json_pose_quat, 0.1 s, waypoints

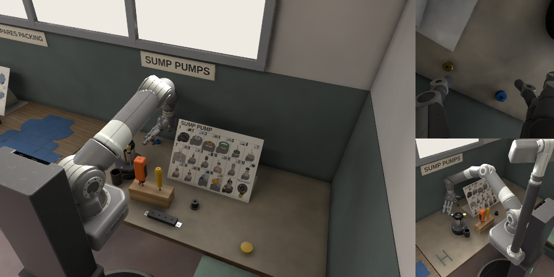R 729 71 59, -4 4 -100, -50 86 5, 135, tips 0 -81 176, 30 125 157, 0 78 178, -30 119 162. Base. Camera -397 -571 1029, 76 28 -59, 37 -93 4
{"arm": {"position": [0.729, 0.071, 0.059], "rotation": [0.015, 0.259, -0.965, -0.023], "gripper": 0.135, "thumb": [0.000, -0.081, 0.176], "index": [0.030, 0.125, 0.157], "middle": [0.000, 0.078, 0.178], "ring": [-0.030, 0.119, 0.162]}, "base": [0.000, 0.000, 0.000]}

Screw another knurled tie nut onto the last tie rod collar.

{"arm": {"position": [0.744, 0.061, 0.054], "rotation": [0.011, 0.259, -0.966, -0.017], "gripper": 0.107, "thumb": [0.000, -0.070, 0.175], "middle": [0.000, 0.059, 0.178], "ring": [-0.030, 0.124, 0.156]}}
